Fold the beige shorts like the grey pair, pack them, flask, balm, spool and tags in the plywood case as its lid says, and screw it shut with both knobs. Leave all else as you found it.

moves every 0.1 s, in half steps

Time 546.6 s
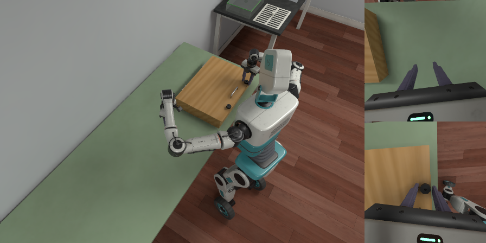C554 R621879612500600500570500429046e692828594 L481855501500600500456500410052e494804429

R500500500502400499500
R500500500502400499500
R498500501500400500500
R498500501498400501500
R500500500500400500500
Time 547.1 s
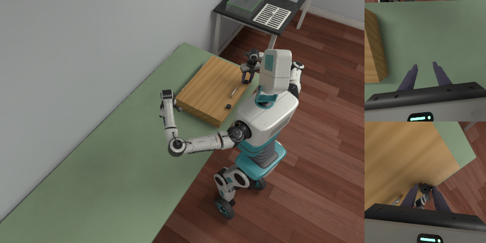C554 R621879612500600500597500526046e692827594 L481855501500600500456500410052e494804429

R502500499500400500500
R500500500500400500500
R500500500500400500500
R500500500500400500500
R500500500500400500500
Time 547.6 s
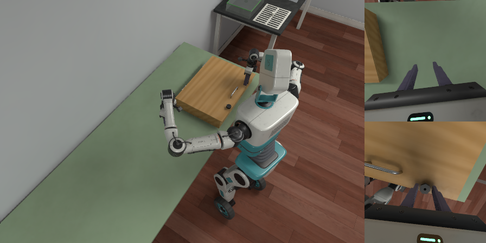C554 R621879612500600500543500590046e693827595 L481855501500600500456500410052e494804429

R500500500500400500500
R500500500500400500500
R500500500500402500500
R500500500500402500500
R499500498498400501500
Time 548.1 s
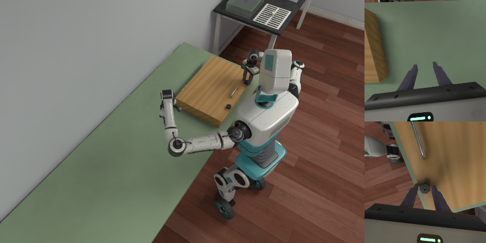C554 R621879612500600500443500582046e693826595 L481855501500600500456500410052e494804429

R499500498500400500500
R500500500500400500500
R501500502500400500500
R501500502500400500500
R500500500500400500500
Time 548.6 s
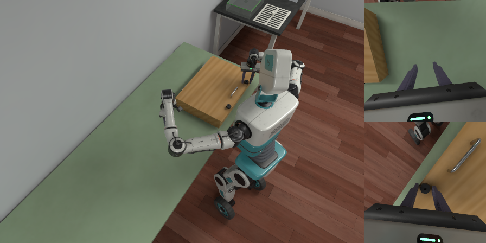C554 R621879612500600500400500499046e693825595 L481855501500600500456500410052e494804429

R500500500500400500500
R500500500500400500500
R500500500502408499500
R500500500502426499500
R500500500500448500500
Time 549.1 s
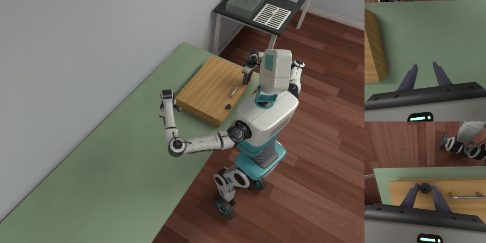C554 R621879612500600500432501427046e693825595 L481855501500600500456500410052e494804429

R500500500500476500500
R501500502500494500500
hold
R500500500500500500460
R500500500500500500460
R500500500500500500460
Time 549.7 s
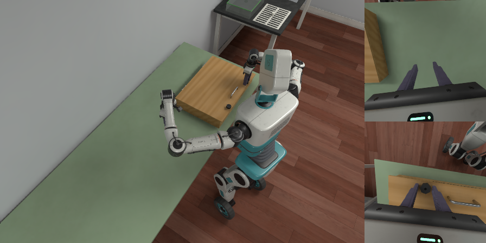C554 R621879612500600500446500416046e693825595 L481855501500600500456500410052e494804429

hold
hold
R503500501500502500490
R503500501500502500490
R503500501500500500490
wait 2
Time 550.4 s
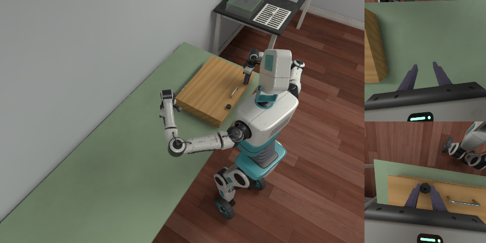C554 R621879611500600500445500416034e693825595 L481855501500600500456500410052e494804429

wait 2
R503500501500504500500
R503502501500520500500
R503502501500538500500
R502504499500556500500
R502506499500568500500
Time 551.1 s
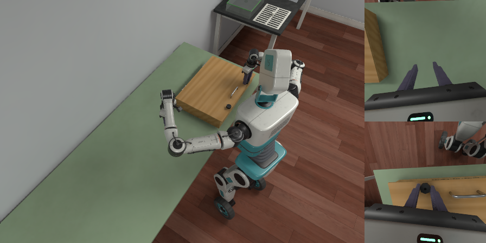C554 R621879612500600500425500434034e693825595 L481855501500600500456500410052e494804429

R502506499499574498500
R502506499499574498500
R502506499500574500500
R501504497500576500500
R501504497500576500500
